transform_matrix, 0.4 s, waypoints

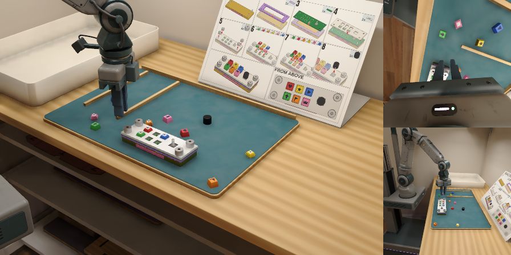R 426 -112 848, 0 -1 -100, 82 57 -1, 16. Camera -167 -991 1428, 58 63 -52, 73 -68 0
matrix: -0.565 0.825 -0.003 0.426 0.825 0.565 -0.007 -0.112 -0.004 -0.006 -1.000 0.848; gripper: 0.016

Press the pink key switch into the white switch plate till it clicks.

matrix: -0.768 0.640 -0.004 0.410 0.640 0.768 -0.003 -0.034 0.001 -0.005 -1.000 0.840
